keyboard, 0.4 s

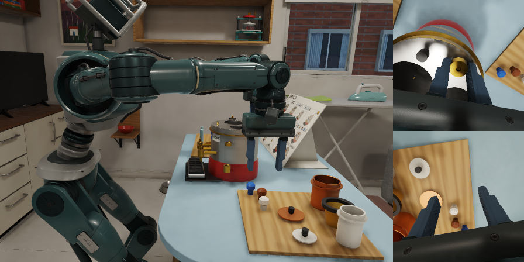R 165 238 649, 0 100 -1, -100 0 -5, 57. L 218 215 1050, 0 100 0, 27 0 -96, 24. Base. Camera 428, 0 24 97, 100 -2 0

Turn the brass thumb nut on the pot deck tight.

L> z15
